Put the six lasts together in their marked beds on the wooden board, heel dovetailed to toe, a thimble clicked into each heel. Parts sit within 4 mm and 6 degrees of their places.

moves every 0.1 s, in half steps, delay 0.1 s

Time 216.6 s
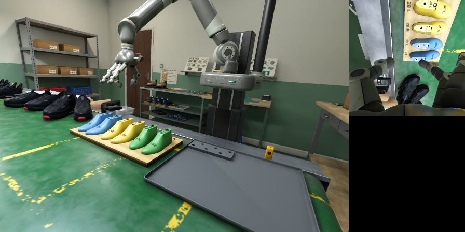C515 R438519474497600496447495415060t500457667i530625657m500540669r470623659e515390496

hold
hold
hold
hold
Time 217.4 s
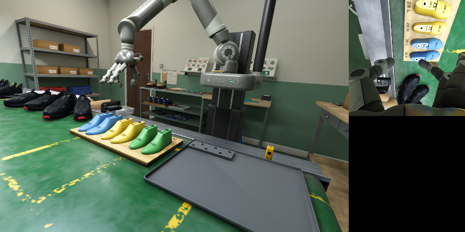C515 R438519474497600496447495415060t500457667i530625657m500540669r470623659e515390496

done
